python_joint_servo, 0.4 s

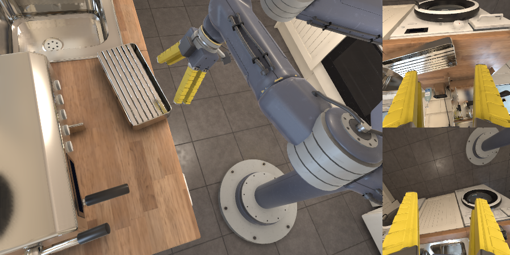R joints 92 -5 74 118 34 129 19, 374 -550 1144, 0 0 -100, 0 100 0, 110. L joints 98 -7 -104 66 -137 103 -114, 711 -106 1062, 42 23 -88, -41 91 5, 110. Camera 741 292 1643, -14 -42 -90, -98 -6 18
right.servo_j([1.610, -0.086, 1.298, 2.061, 0.597, 2.249, 0.336])
right.gripper.move(0.110)
left.servo_j([1.710, -0.129, -1.820, 1.151, -2.386, 1.803, -1.990])
left.gripper.move(0.110)

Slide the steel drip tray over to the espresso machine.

right.servo_j([1.611, -0.087, 1.299, 2.060, 0.596, 2.249, 0.336])
left.servo_j([1.585, -0.335, -1.935, 0.808, -2.518, 1.717, -1.864])
